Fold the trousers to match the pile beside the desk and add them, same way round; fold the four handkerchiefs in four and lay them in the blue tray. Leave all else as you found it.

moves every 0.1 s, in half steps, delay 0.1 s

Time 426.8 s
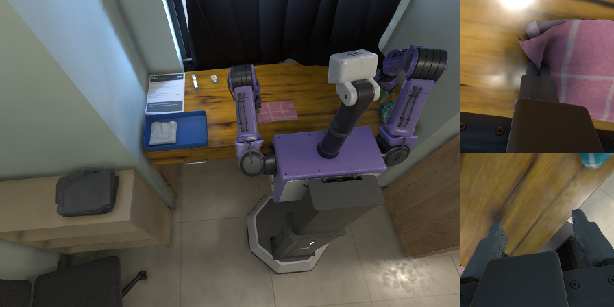C562 R665758461500600500576500435080e642649401 L521795467504600501600496508002e507674417

hold
L498506499
hold
L498508499
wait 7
L499506497
hold
L498508499
hold
hold
hold
hold
hold
L499506497
hold
L498508499
hold
hold
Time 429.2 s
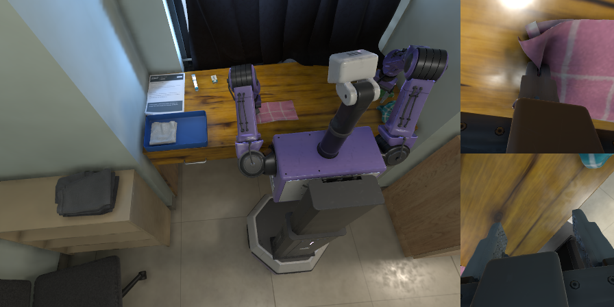C562 R665758461500600500576500435080e642649401 L521795467504600501600496508002e507674417

hold
hold
hold
hold
L499506497
hold
L498508499
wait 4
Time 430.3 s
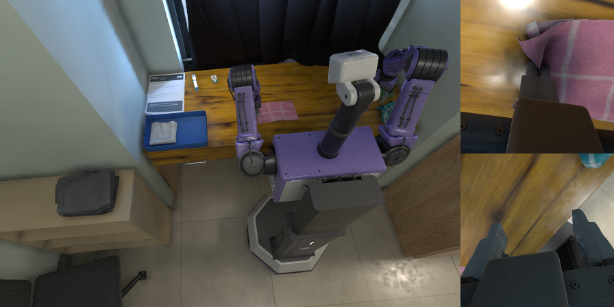C562 R665758461500600500576500435080e642649401 L521795467504600501600496508002e507674417

hold
hold
L499506497
hold
L498508499
hold
hold
hold
L498504499
hold
L499506497
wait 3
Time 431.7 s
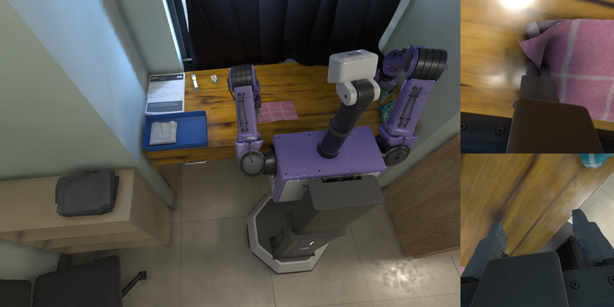C562 R665758461500600500576500435080e642649401 L521795467504600501600496508002e507674417

hold
L496494499500500494500
L496482499499500489500
L494472500499500485500
L496466499501500485500
L501464498500500494500
L509462499499500502500
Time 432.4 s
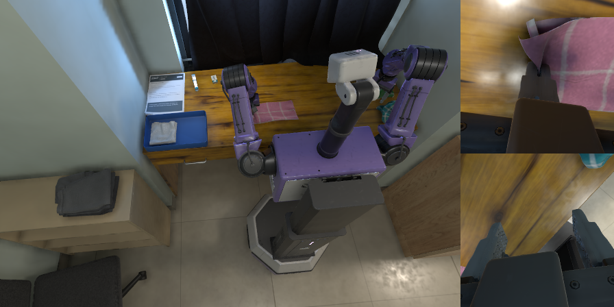C562 R665758461500600500576500435080e642649401 L520791467511599501599489508002e501672415

L513462500499500508500
L514464503499500510500
L510476501
hold
L500496500
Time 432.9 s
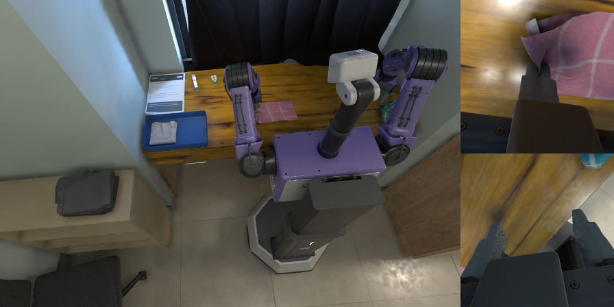C562 R665758461500600500576500435080e642649401 L522784467508600500599492508002e505667412

hold
hold
hold
Le487504500
Le464510501
L501500498e439518501
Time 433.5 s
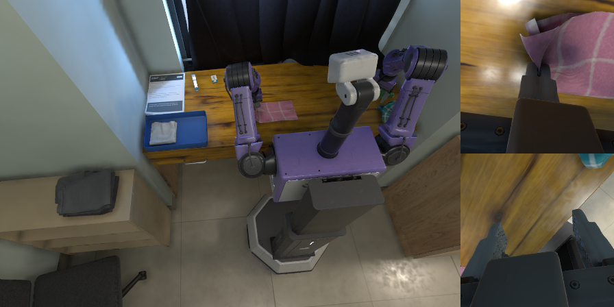C562 R665758461500600500576500435080e642649401 L522783467507600500599493508002e505667412

Le426526501
Le420534501
Le420540501
Le420548499
L499500502e421556497
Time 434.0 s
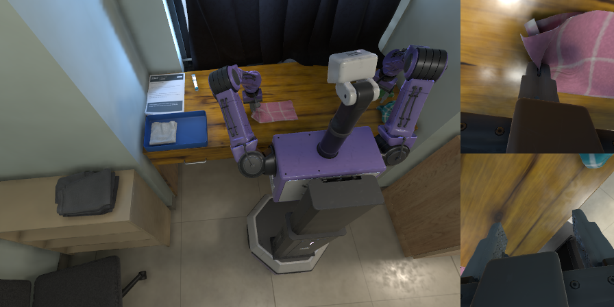C562 R665758461500600500576500435080e642649401 L522783467507600500599493508002e490672411

Le423564496
L499500502e428570495
Le433572493
Le439578492
L500500500e446580491
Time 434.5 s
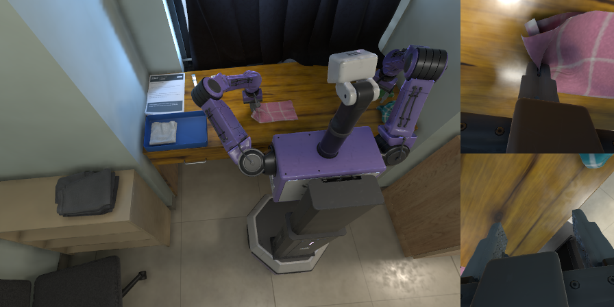C562 R665758461500600500576500435080e642649401 L522783467507600500599493508002e474685410

Le454584491
Le460588489
L502498501501500504500e473580493
L516494503500500513500e506540513
L533486502500500525500e541502535
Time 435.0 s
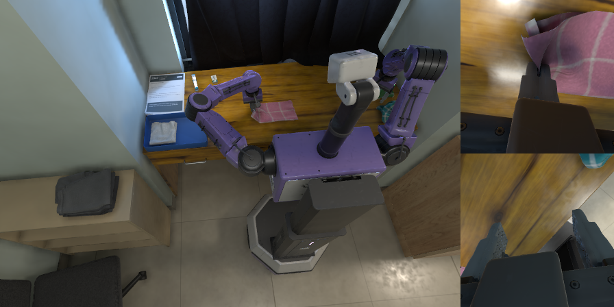C562 R665758461500600500576500435080e642649401 L522783467507600500599493508002e464703408

L547482503499500534500
L554480503499500535500
L558486502499500535500
L562492504497500535500
L564494504497500535500
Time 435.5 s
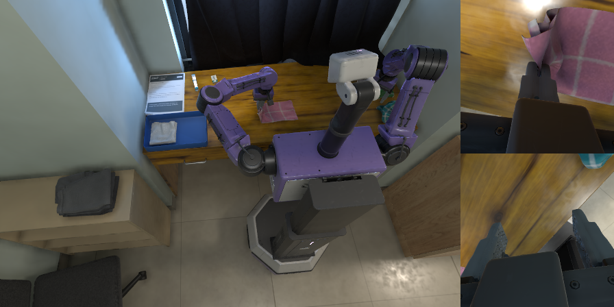C562 R665758461500600500576500435080e642649401 L531780468485599499599515508002e477700418

L566496505497502535500e621492540
L568498506498502533500e620500531
L572502505498500531500e623510524
L572502505499500529500e623514516
L573504503499500527500
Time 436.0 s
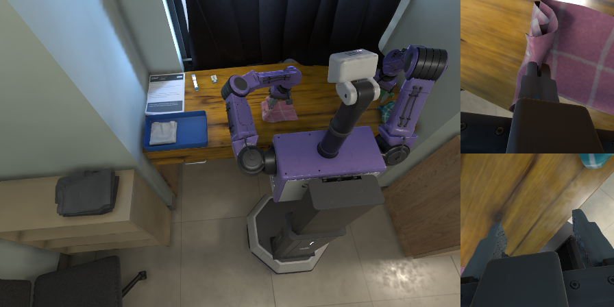C562 R665758461500600500576500435080e642649401 L545780469461592497592539507002e503698426

L568508504499500521500
L563510502499500515500e587534497
L558512502501500511500e575542495
L554512503499502508500
L537510504
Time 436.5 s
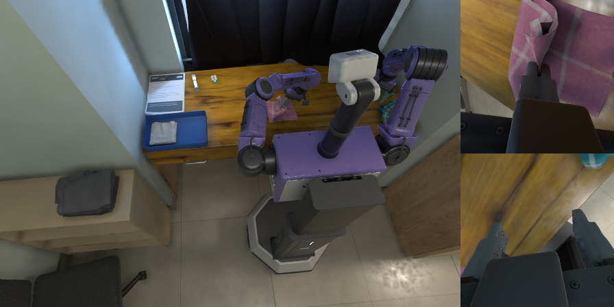C562 R665758461500600500576500435080e642649401 L560781470448585495585553507002e525704427

L518504502
L504502499502500501500
hold
hold
hold
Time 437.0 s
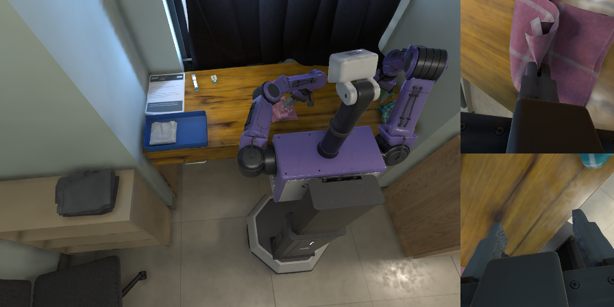C562 R665758461500600500576500435080e642649401 L564782470445584496583555506002e531707426

hold
hold
L508508501501498498500
L518516504499496497500
L526522504499494497500
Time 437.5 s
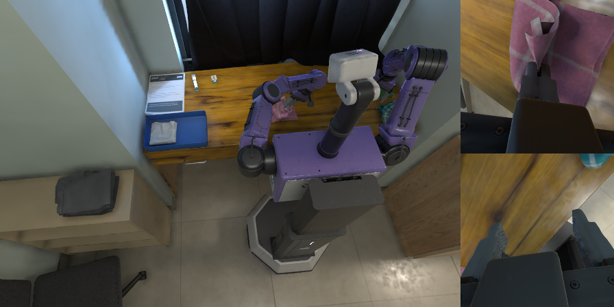C562 R665758461500600500576500435080e642649401 L565783470446584496584555507002e531707426

L528524505499494496500
L527528502503494492500
L522530503504496489500
L522530503503496486500
L520528504503498486500
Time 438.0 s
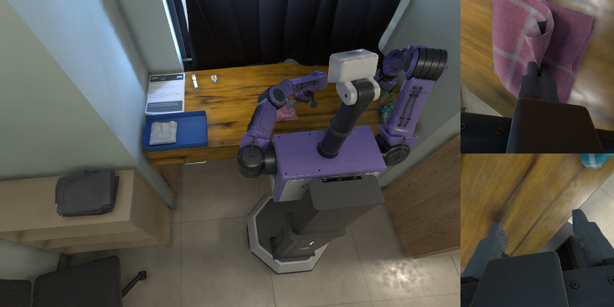C562 R665758461500600500576500435080e642649401 L570788471449586494585551511002e537713424

L514522503
hold
hold
hold
L500500500499500491524
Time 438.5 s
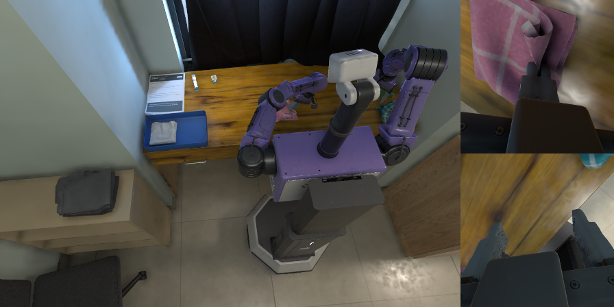C562 R665758461500600500576500435080e642649401 L573792472455589494588546512002e537715424

L502498501500500481500
L502496501502500475500e441480518
L503496499503500472500
L509500499504498470500
L515502501504498468500
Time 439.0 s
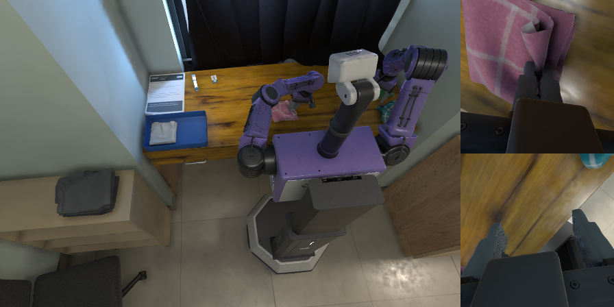C562 R665758461500600500576500435080e642649401 L573792472466594495593535512023e529712426

L519504500503500465500
Re502500501 L521504501503500465500e443504506
L527502501503500472500e461510504
L533502502503500480500
L539500502503500486500
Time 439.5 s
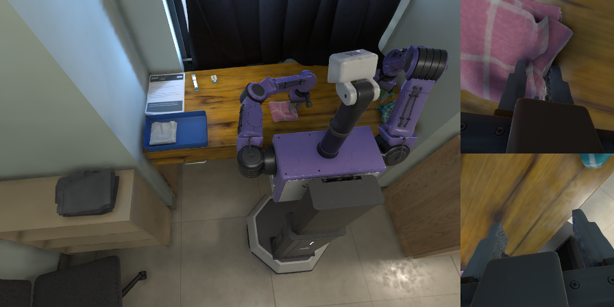C562 R665758461500600500576500435080e642649401 L577793472489599498598511513026e517711428

L539498504502500488508
L527482502501500490500
L510464501501500492500
L500448500500500494500
L492442499502500494508e472472501
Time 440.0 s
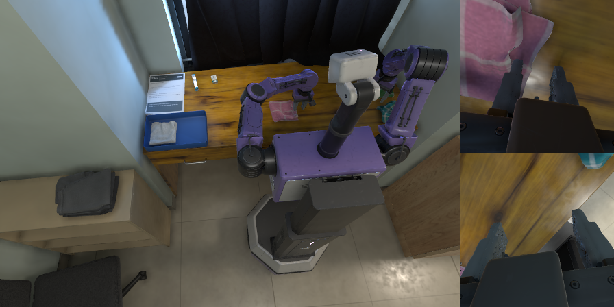C562 R665758461500600500576500435080e642649401 L584790473498600499599502513034e518711428

L473436499
L450432498501500498500
L434428497
L430432496e432462490
L450452498e453474491
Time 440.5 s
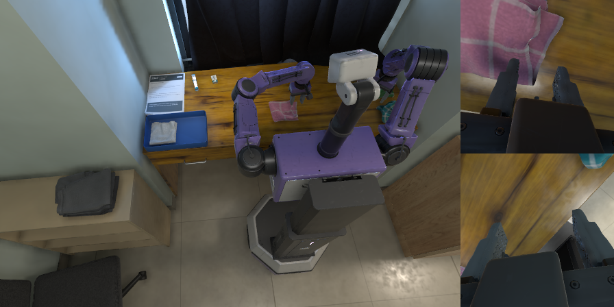C562 R665758461500600500576500435080e642649401 L577777472501600500599499513042e508703427

L473476499
hold
hold
hold
hold
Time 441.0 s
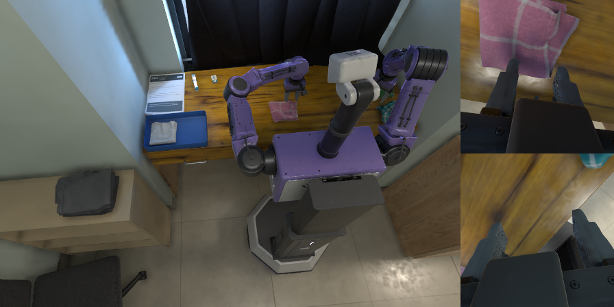C562 R665758461500600500576500435080e642649401 L571771472501600500599499513042e502699426

L465516497
L432532494499502502500e442512489
L404546491e421518484
L399550492500504500500e422524482
L418552492501502498500e432526482
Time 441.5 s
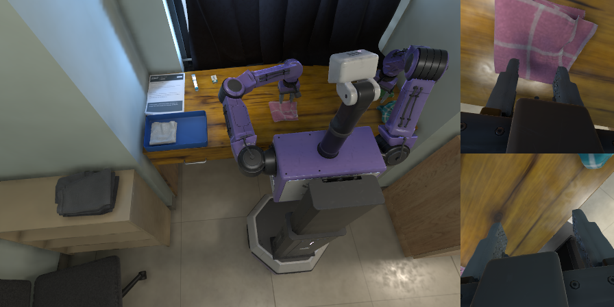C562 R666758461500600500576500435080e642649401 L562775471500600500599500513042e494701425

L443554494502502494500
L460558495501500492500
L467558498501500492500
L477558499
L488552498e491530497
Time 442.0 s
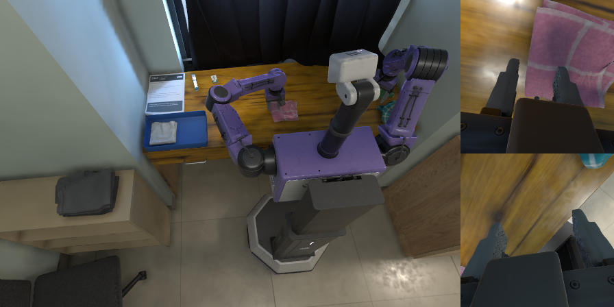C562 R665758461500600500576500435080e642649401 L548788470504600500599496511042e482708421

L496536499
hold
hold
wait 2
L500502500
L500504500
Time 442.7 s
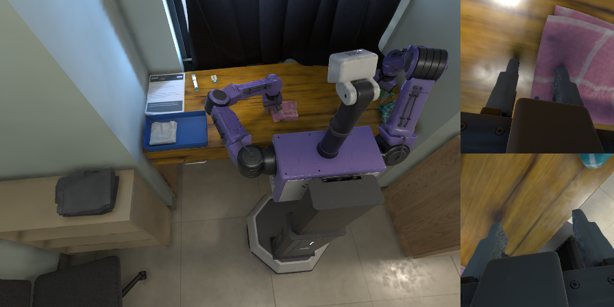C562 R665758461500600500576500435080e642649401 L547794470505600501599495512042e482711421

L500508500
L500508500
L500508500
L500508500
L500508500
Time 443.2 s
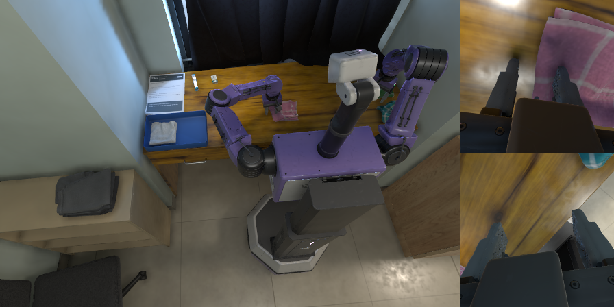C562 R665758461500600500576500435080e642649401 L547795470505600501599495511042e482712421

L500508500
hold
hold
L500508500500500500491
hold
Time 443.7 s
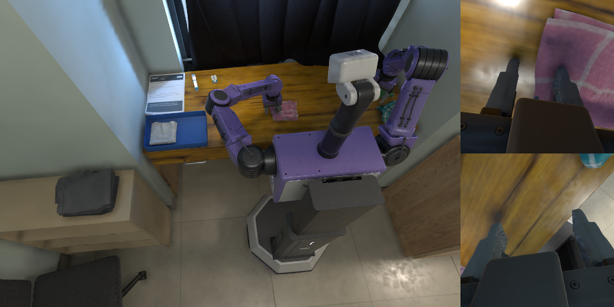C562 R665758461500600500576500435080e642649401 L547795470505600501599495511042e482712421

L503506499
hold
L500506500498500499493
hold
hold
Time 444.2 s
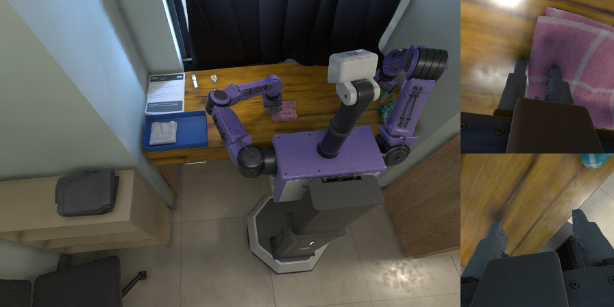C562 R665758461500600500576500435080e642649401 L547795470505600501599495511027e482712421

L498508499500500500500
L498508499500500500493
hold
hold
L498506499
L498506499499500502492
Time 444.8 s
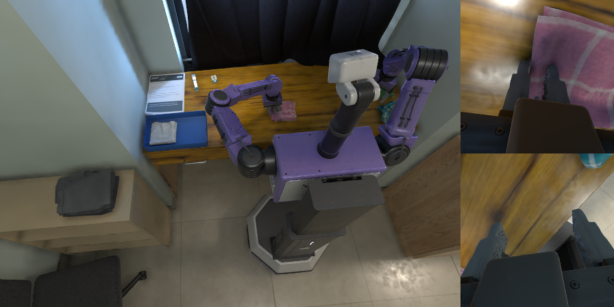C562 R665758461500600500576500435080e642649401 L547795470506600501599494511020e482712421

L498508499
hold
L499508497
L499506497500500500493
L499506497500500500493
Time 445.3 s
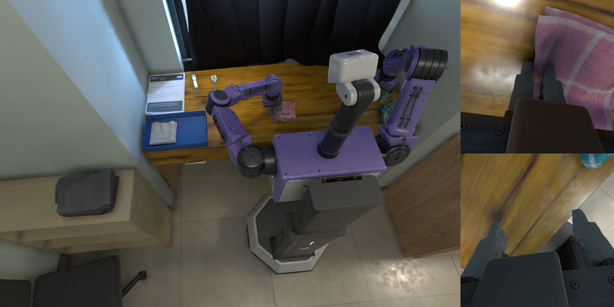C562 R665758461500600500576500435080e642649401 L547795470505600501599495512013e482712421

L498508499
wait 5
L498506499
hold
hold
L498508499
hold
hold
L498506499
hold
hold
L498508499
hold
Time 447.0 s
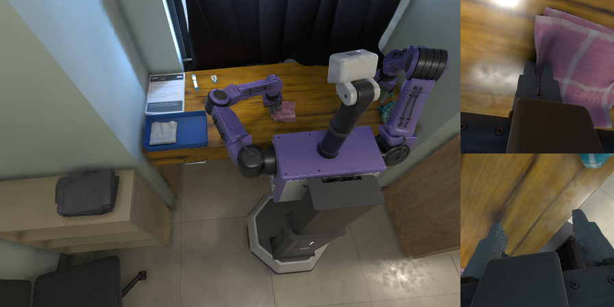C562 R665758461500600500576500435080e642649401 L547795470506600501599494511007e482711421

hold
L498506499
hold
hold
L498508499
hold
hold
L498506499
hold
hold
L498508499
hold
hold
L498506499
hold
hold
L498508499
hold
hold
L498506499
hold
hold
L498508499
hold
L498506499
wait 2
L498508499
hold
